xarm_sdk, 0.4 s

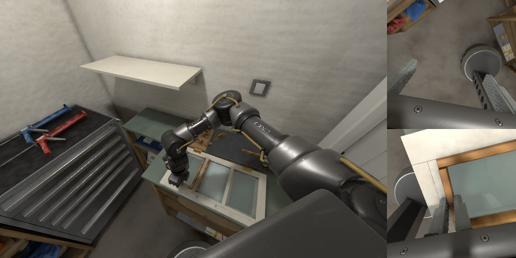R 424 -73 41, 1 0 -100, 70 -71 1, 11. L 374 511 357, 0 0 -100, 0 -100 0, 110. Base. Head -21 43. Camera 128 -29 678, 68 -26 -68, -36 -93 0
right.set_servo_cartesian([423.8, -73.4, 41.0, 179.6, -0.2, 44.8])
right.set_gripper_position(83)
left.set_servo_cartesian([373.8, 510.5, 357.0, 179.9, 0.0, 0.0])
left.set_gripper_position(850)
base.move(0.0, 0.0, 0.0)
head.move(-20.9, 43.0)

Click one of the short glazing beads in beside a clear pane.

right.set_servo_cartesian([423.3, -73.0, 28.6, 179.6, -0.2, 44.8])
right.set_gripper_position(0)
left.set_servo_cartesian([373.6, 510.0, 357.4, 179.9, 0.0, 0.0])
